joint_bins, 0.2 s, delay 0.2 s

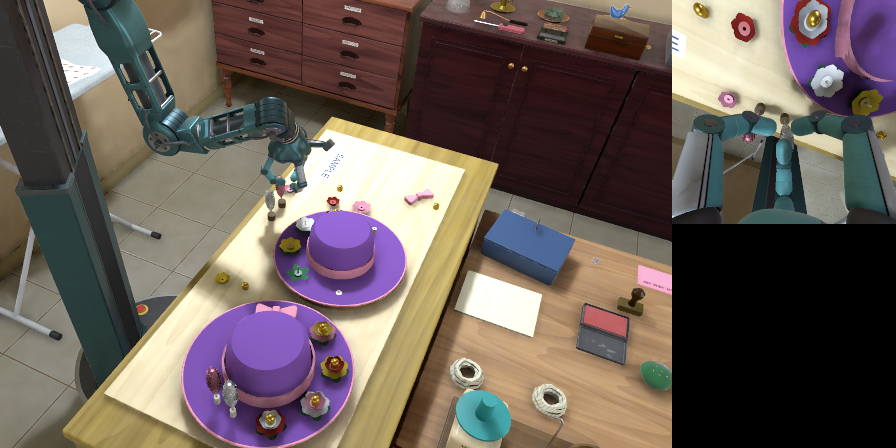R joints 22 8 110 39 -103 118, 429 -69 118, 0 -1 -100, -58 -81 1, 20, tips 0 -18 136, 15 9 137, -16 9 136. Torso joints 837. Base. Camera 351 -1162 1001, 13 72 -68, 99 -13 5

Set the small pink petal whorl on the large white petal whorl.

108 124 114 126 145 119 34 128 128 128 128 128 128 128 128 128 128 128 128 128
